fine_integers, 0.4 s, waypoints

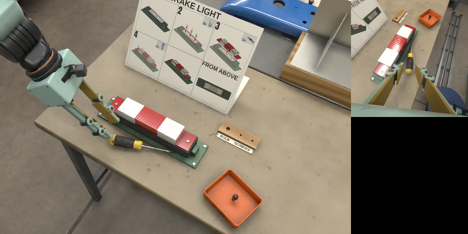R 625 -109 98, 15 -48 -87, -95 -30 1, 44. Camera 286 -509 890, 49 26 -83, 51 -86 3
62459,-10894,9820,22359,-16330,5913,4374

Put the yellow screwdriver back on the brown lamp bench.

63097,-13844,3597,22623,-16062,6083,4374
